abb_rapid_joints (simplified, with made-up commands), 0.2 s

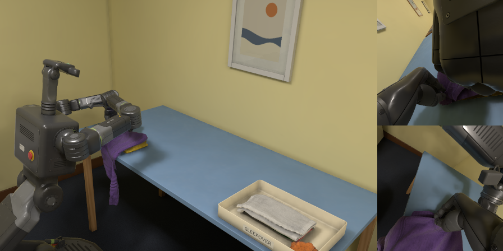R joints 106 -6 -90 74 83 -71 15, 488 174 858, 0 -28 -96, 42 87 -25, 0, tips 14 39 125, 22 49 125, 2 48 126, -13 47 121, -28 49 109. L joints 83 39 -64 70 109 -69 -52, 610 164 829, 0 -18 -98, -26 95 -17, 0, tips 14 -37 125, 21 -51 126, 3 -50 126, -13 -47 122, -27 -49 109. Torso joints 169. Base. Camera -558 -1467 1721, 66 64 -40, 71 -71 3
T_ROB_R: MoveAbsJ [106.2,-6.5,-90.1,74.1,82.9,-70.9,15.5], v10, fine, tool0;
T_ROB_R: g_MoveTo 0.0;
T_ROB_R: Set_thumb [13.9,38.5,125.0];
T_ROB_R: Set_index [22.0,48.6,125.1];
T_ROB_R: Set_middle [1.9,48.2,125.9];
T_ROB_R: Set_ring [-12.9,47.2,121.4];
T_ROB_R: Set_little [-28.0,48.9,109.3];
T_ROB_L: MoveAbsJ [82.9,39.2,-64.0,70.4,109.2,-69.5,-51.9], v10, fine, tool0;
T_ROB_L: g_MoveTo 0.0;
T_ROB_L: Set_thumb [13.9,-37.1,125.4];
T_ROB_L: Set_index [21.0,-51.3,125.9];
T_ROB_L: Set_middle [3.3,-50.4,126.1];
T_ROB_L: Set_ring [-12.7,-46.8,121.8];
T_ROB_L: Set_little [-27.2,-49.0,109.0];
Set_torso [168.6];
Set_base [0.0,0.0,0.0];

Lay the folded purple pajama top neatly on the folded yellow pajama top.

T_ROB_R: Set_thumb [19.2,72.4,108.6];
T_ROB_R: Set_index [18.5,30.4,116.3];
T_ROB_R: Set_middle [4.7,38.3,120.5];
T_ROB_R: Set_ring [-12.9,47.8,121.4];
T_ROB_R: Set_little [-27.9,49.6,109.3];
T_ROB_L: MoveAbsJ [83.9,39.0,-63.1,70.5,109.8,-70.5,-51.0], v80, fine, tool0;
T_ROB_L: g_MoveTo 0.4;
T_ROB_L: Set_thumb [19.3,-72.8,108.4];
T_ROB_L: Set_index [19.4,-31.3,117.2];
T_ROB_L: Set_middle [4.8,-39.9,120.5];
T_ROB_L: Set_ring [-12.7,-47.0,121.7];
T_ROB_L: Set_little [-27.1,-49.7,109.0];
Set_base [0.0,0.1,0.0];
